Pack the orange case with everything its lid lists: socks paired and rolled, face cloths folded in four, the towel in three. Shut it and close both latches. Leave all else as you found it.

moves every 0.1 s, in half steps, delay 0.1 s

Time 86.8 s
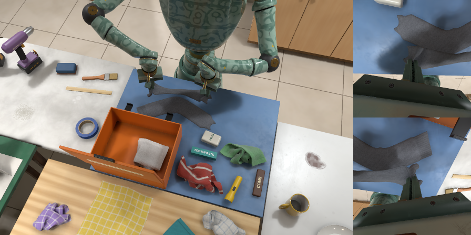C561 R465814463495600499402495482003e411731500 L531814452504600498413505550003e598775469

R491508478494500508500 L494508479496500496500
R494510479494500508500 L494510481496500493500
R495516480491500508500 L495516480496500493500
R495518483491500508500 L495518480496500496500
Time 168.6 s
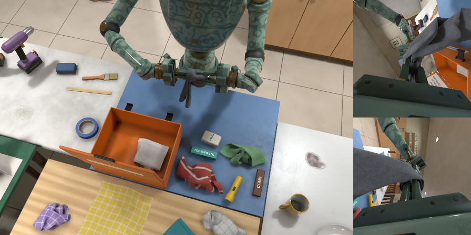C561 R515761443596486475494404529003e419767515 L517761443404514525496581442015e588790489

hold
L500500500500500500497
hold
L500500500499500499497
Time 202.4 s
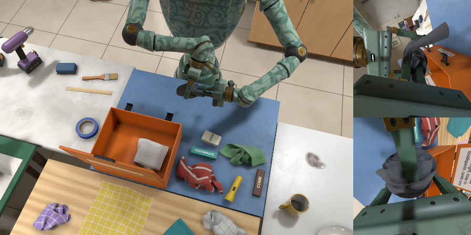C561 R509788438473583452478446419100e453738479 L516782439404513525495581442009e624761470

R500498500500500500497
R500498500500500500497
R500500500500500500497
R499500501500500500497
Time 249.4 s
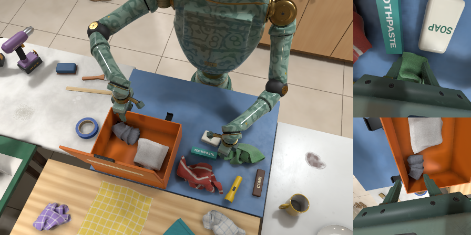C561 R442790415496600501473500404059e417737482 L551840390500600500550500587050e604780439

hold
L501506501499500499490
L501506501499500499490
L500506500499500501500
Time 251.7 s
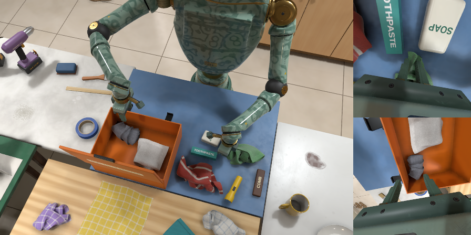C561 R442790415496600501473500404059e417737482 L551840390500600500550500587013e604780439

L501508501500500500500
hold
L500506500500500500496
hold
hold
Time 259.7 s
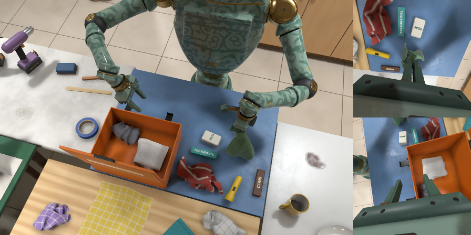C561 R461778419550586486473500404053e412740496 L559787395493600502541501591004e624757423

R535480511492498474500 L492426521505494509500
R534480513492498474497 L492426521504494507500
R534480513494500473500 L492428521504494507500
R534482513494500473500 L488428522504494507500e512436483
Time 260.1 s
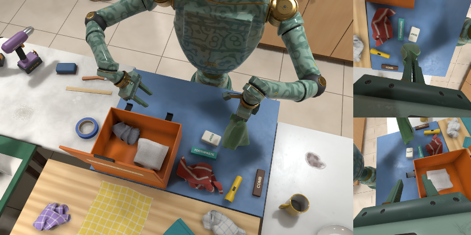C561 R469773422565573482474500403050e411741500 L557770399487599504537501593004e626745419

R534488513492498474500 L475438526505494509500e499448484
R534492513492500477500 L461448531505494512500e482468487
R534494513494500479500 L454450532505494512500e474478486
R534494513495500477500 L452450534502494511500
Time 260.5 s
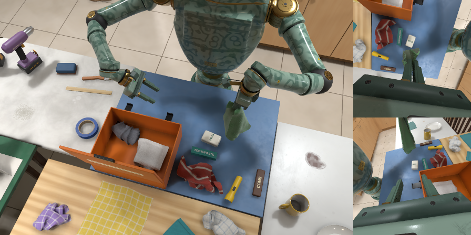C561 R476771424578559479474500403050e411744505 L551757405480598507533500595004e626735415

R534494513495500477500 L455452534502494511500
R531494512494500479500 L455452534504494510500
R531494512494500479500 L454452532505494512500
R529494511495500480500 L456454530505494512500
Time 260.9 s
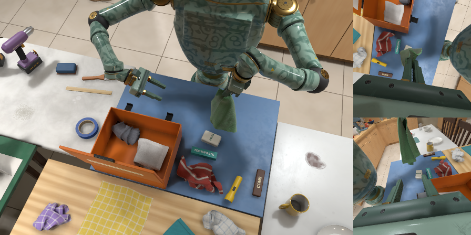C561 R483769427587544477474500403050e412748508 L541746412472596508528500596004e619728412

R518498508496500487500 L474472519
L493490507
hold
hold
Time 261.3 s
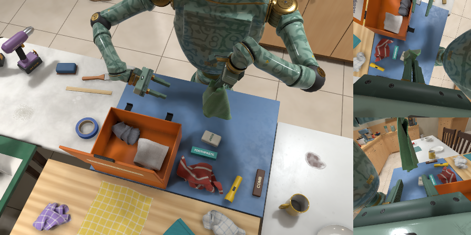C561 R487769429591534476474500403050e413752510 L535739416468594509526500597004e615725411

hold
L501500501499498501500
hold
L500498500500500500500 B497497500
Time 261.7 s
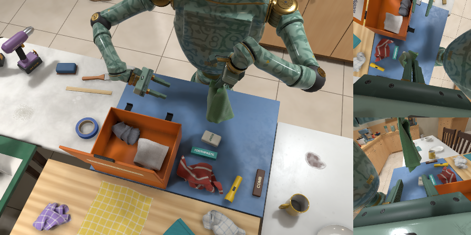C561 R487769429591534476474500403050e413752510 L535740416467594509526500597004e615725411

B490491500
R498498504 B482485500
B476480500
L500498508 B472476500
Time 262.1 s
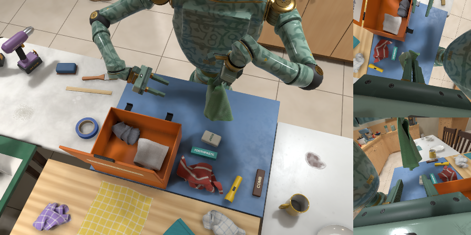C561 R485769433591534476474500403050e411752515 L533740420467594509526500597004e613725416

B469473500
B468472500
B470473500
B473476500
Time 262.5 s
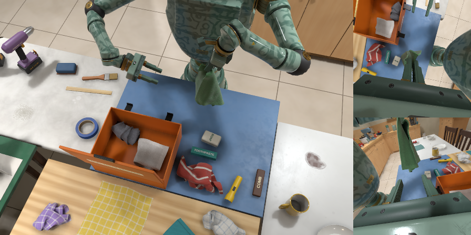C561 R477769449591534476474500403050e403751531 L525740437467594509526500597004e605725432

B477480500
B483485500
B490492500
hold
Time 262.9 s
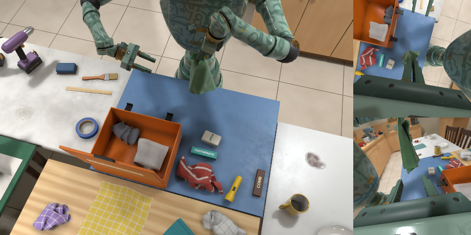C561 R471769462591534476474500403050e397751543 L518739450467594508526500597004e599725444

hold
hold
hold
hold
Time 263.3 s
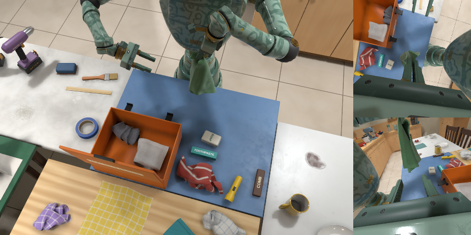C561 R471769462591534476474500403050e396751544 L518740450467594509526500597004e599725445

hold
hold
hold
hold
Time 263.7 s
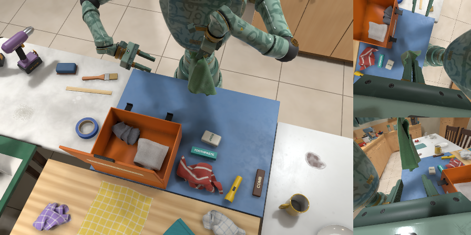C561 R471769463591534476474500403050e396751544 L518740450467594509526500597004e599725445

hold
hold
hold
hold
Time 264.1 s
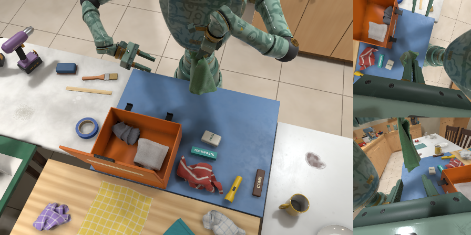C561 R471769463591534476474500403050e396751544 L518740450467594509526500597004e599725445

hold
hold
hold
hold
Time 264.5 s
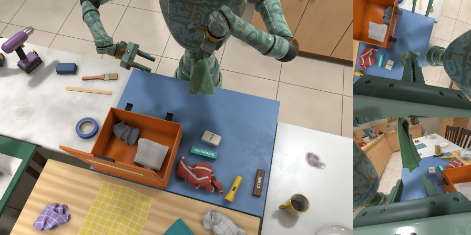C561 R471769463591534476474500403050e396751544 L518740450467594509526500597004e599725445

hold
hold
hold
hold
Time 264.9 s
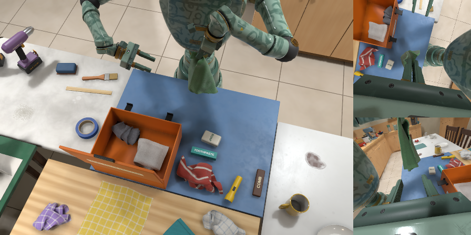C561 R471769463591534476474500403050e396751544 L518740450467594509526500597004e599725445

hold
hold
hold
hold
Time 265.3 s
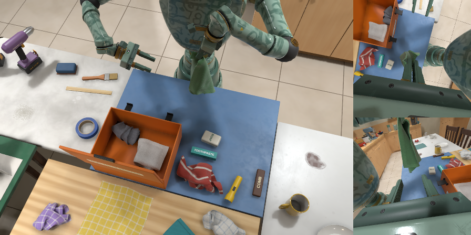C561 R471769463591534476474500403050e396751544 L518740450467594509526500597004e599725445

hold
hold
hold
hold
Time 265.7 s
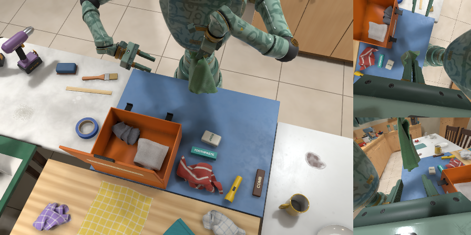C561 R471769463591534476474500403050e396751544 L518740450467594509526500597004e599725445

hold
hold
hold
hold
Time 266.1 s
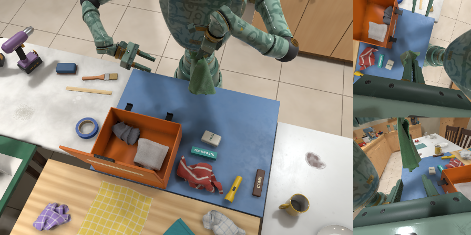C561 R471769463591534476474500403050e396751544 L518740450467594509526500597004e599725445

hold
hold
hold
hold
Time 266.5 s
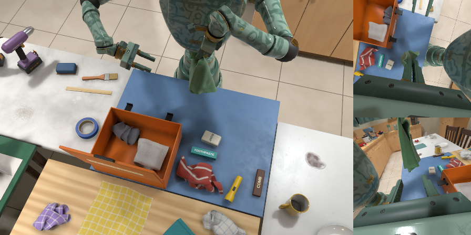C561 R471769463591534476474500403050e396751544 L518740450467594509526500597004e599725445

hold
hold
hold
hold
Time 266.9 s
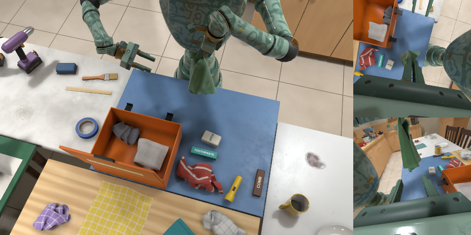C561 R471769463591534476474500403050e396751544 L518740450467594509526500597004e599725445

hold
hold
hold
hold
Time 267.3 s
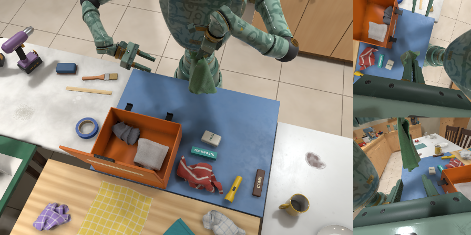C561 R471769463591534476474500403050e396751544 L518740450467594509526500597004e599725445

hold
hold
hold
hold
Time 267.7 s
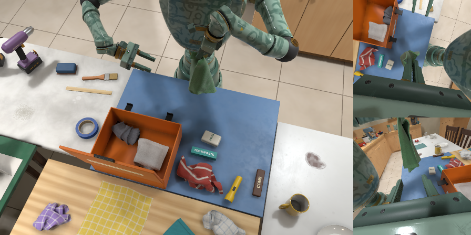C561 R471769463591534476474500403050e396751544 L518740450467594509526500597004e599725445

hold
hold
hold
hold
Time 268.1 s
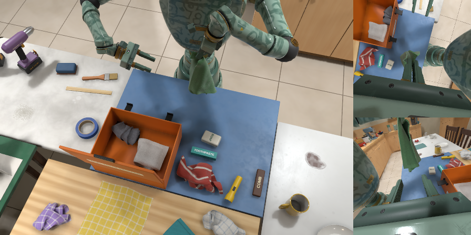C561 R471769463591534476474500403050e396751544 L518740450467594509526500597004e599725445

hold
hold
hold
hold
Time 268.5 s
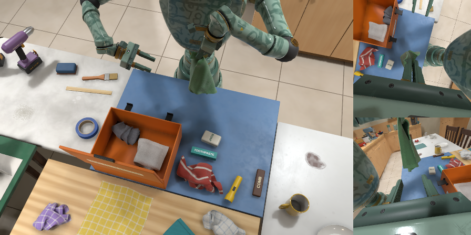C561 R471769463591534476474500403050e396751544 L518740450467594509526500597004e599725445

hold
hold
hold
hold
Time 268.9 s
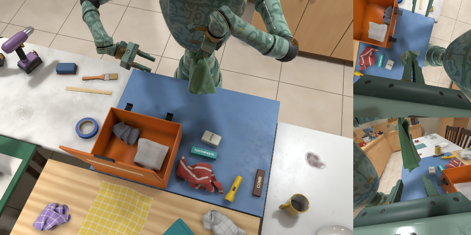C561 R471769463591534476474500403050e396751544 L518740450467594509526500597004e599725445

hold
hold
hold
R509506497499502496500 L500498500500488500500
R517512498497504494500 L500498500500476500500
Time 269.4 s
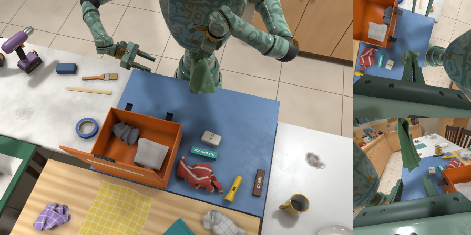C561 R471769463591534476474500403050e396751544 L518740450467594509526500597004e599725445

R520512498497506494500 L500500500500472500500
R520512495497506491500 L500500503500472500500
R520514495497506491500 L500498500500472500500
R519512496496506493497 L500498500500472500500
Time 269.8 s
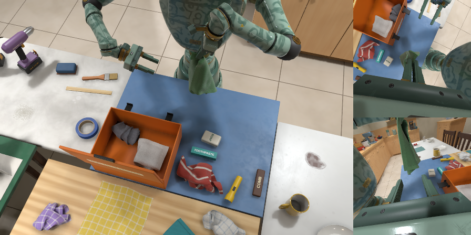C561 R475772462592529472471500404050e398756545 L518740450466594502506500600004e600723445

R519512496496506493500 L500500500500472500500
R519514496497506494500 L500500500500472500500e503492500
R519514496499506493500 L500498500501474501500
R520514495497506491500 L500498500500474500500
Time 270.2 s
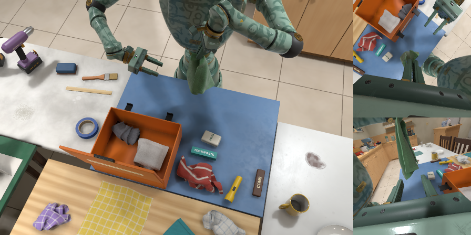C561 R479775461592523467466499406047e401760546 L518740450467594495485500599004e601720445

R520514495496506493500 L501500501500472500500
R519512496497504494500 L501498501500472500500
R519512496499504493500 L501498501500472500500
R519512496497506491500 L500498500500472500500
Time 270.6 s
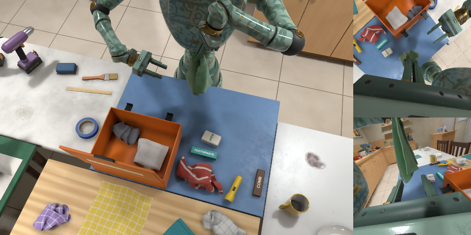C561 R483778459591517463463499407047e405766547 L518740450468594488464500593004e602716445

R519514496496506493500 L500500500500474500500
R517514495497506494500 L501500501500474500500
R517514495499506493500 L501498501500472500500e494484500
R519510496497506491500 L501498501500474500500
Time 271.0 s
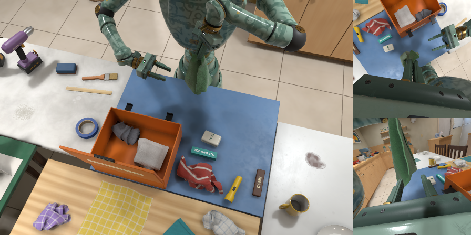C561 R487781458591511459459500409047e409771548 L518740450472594481446500584004e601711446

R511506498 L501498501500484500500
R503502500
L501500499
hold
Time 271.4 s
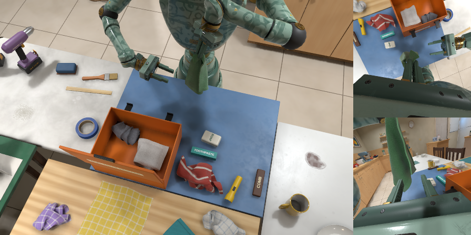C561 R490783458590507456456500410047e412775548 L518740450474594478436500577004e600709446

hold
hold
hold
hold
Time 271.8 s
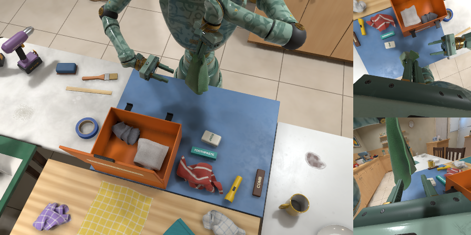C561 R490783458590507456456500410047e412775548 L518740450474594478436500577004e600709446

hold
hold
hold
hold
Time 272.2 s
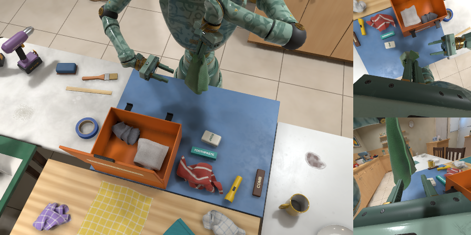C561 R490783458590507456456500410047e412775548 L518740450474594478436500577004e600709446

hold
hold
hold
hold
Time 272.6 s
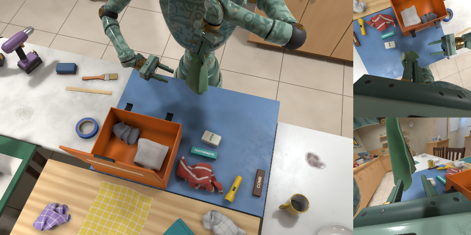C561 R490783458590507456456500410047e412775548 L518740450474594478436500577004e600709446

hold
hold
hold
hold
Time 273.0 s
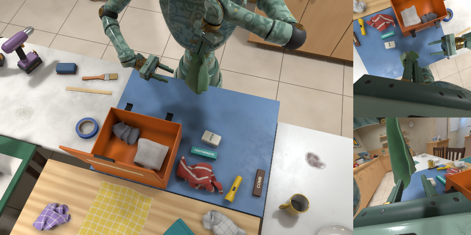C561 R490783458590507456456500410047e412775548 L518740450474594478436500577004e600709446

hold
hold
hold
hold
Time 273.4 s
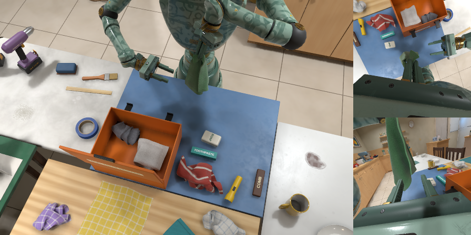C561 R490783458590507456456500410047e412775548 L518740450474594478436500577004e600709446

hold
hold
hold
hold
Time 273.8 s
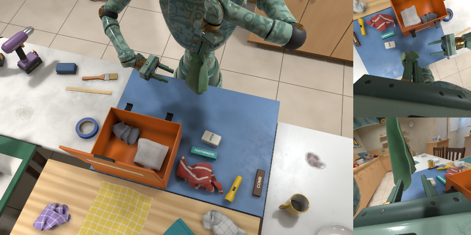C561 R490783458590507456456500410047e412775548 L518740450474594478436500577004e600709446

hold
hold
hold
hold
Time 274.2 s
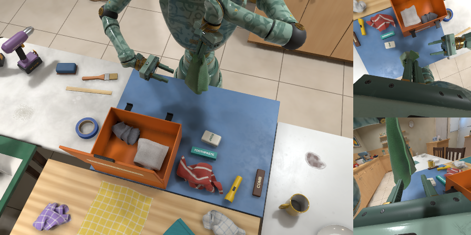C561 R490783458590507456456500410047e412775548 L518740450474594478436500577004e600709446

hold
hold
hold
hold
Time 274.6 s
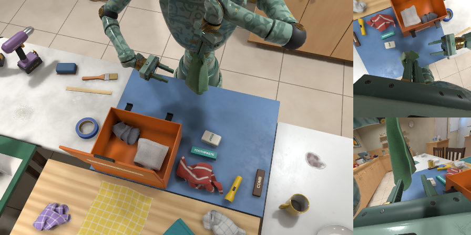C561 R490783458590507456456500410047e412775548 L518740450474594478436500577004e600709446

hold
hold
hold
hold
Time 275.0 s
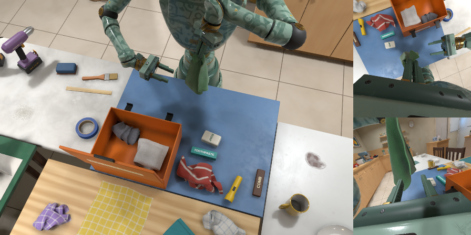C561 R490783458590507456456500410047e412775548 L518740450474594478436500577004e600709446

hold
hold
hold
hold
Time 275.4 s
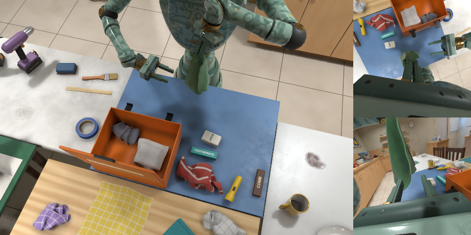C561 R490783458590507456456500410047e412775548 L518740450474594478436500577004e600709446

hold
hold
hold
hold
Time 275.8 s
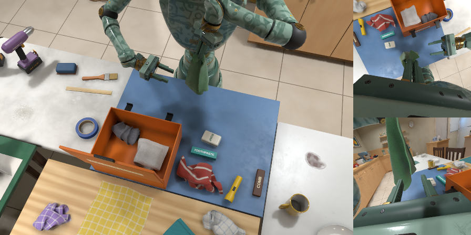C561 R490783458590507456456500410047e412775548 L518740450474594478436500577004e600709446

hold
R527500491499502499497
R554500482497506497500e522520474
R563500477497508497497
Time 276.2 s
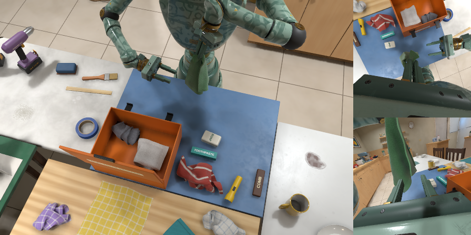C561 R494783456589506455455500411044e414776547 L518740450474594478436500577004e600709446

R562500478497506497497
R553500478499504499497
R546500476500502500497
R543500476500500500497
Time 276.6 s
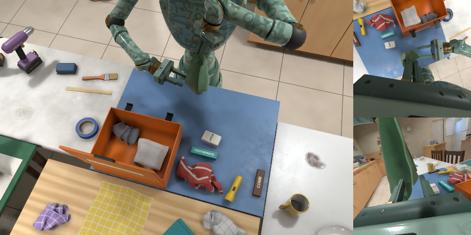C561 R507783451588503452452500412038e420781540 L518740450474594478436500577004e600709446

R540500479
R524500488
hold
hold
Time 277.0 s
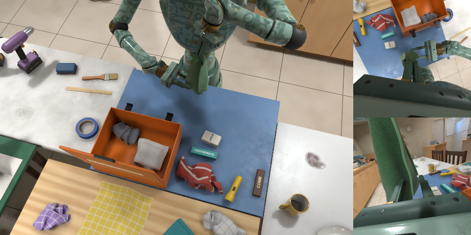C561 R514783447588503452452500412037e425782534 L519740450474594478436500577004e600709446

R499500501
hold
R501500501500500500464
hold
